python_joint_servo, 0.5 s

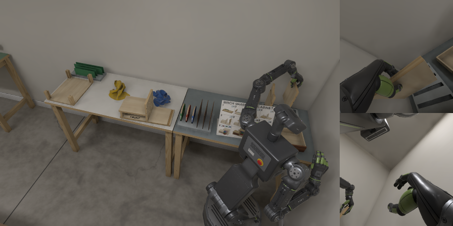R joints -29 10 15 137 -21 49 67, 295 -171 295, 69 68 24, -18 -16 97, 50, tips 15 14 124, 23 80 125, 6 79 125, -10 40 66, -21 39 60. L joints 111 39 -93 40 111 -77 -36, 645 349 344, 4 5 -100, -79 61 0, 12, tips 15 -33 124, 23 -60 125, 6 -60 125, -10 -42 56, -22 -42 51. Torso joints 460. Base. Camera -938 -479 1528, 33 62 -71, 89 -46 1
right.servo_j([-0.507, 0.183, 0.255, 2.390, -0.365, 0.851, 1.167])
right.gripper.move(0.050)
right.move_thumb(0.015, 0.014, 0.124)
right.move_index(0.023, 0.080, 0.125)
right.move_middle(0.006, 0.079, 0.125)
right.move_ring(-0.010, 0.040, 0.066)
right.move_little(-0.021, 0.039, 0.060)
left.servo_j([1.943, 0.672, -1.617, 0.702, 1.940, -1.341, -0.628])
left.gripper.move(0.012)
left.move_thumb(0.015, -0.033, 0.124)
left.move_index(0.023, -0.060, 0.125)
left.move_middle(0.006, -0.060, 0.125)
left.move_ring(-0.010, -0.042, 0.056)
left.move_little(-0.022, -0.042, 0.051)
torso.move(0.460)
base.move(0.000, 0.000, 0.000)

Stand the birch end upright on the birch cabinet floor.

right.servo_j([-0.507, 0.184, 0.256, 2.392, -0.365, 0.849, 1.168])
right.gripper.move(0.051)
right.move_middle(0.007, 0.079, 0.125)
right.move_ring(-0.010, 0.040, 0.065)
left.servo_j([2.172, 0.571, -1.678, 0.492, 1.826, -1.471, -0.440])
left.gripper.move(0.000)
left.move_thumb(0.017, -0.057, 0.114)
left.move_index(0.021, -0.047, 0.120)
left.move_middle(0.005, -0.049, 0.120)
left.move_ring(-0.011, -0.042, 0.056)
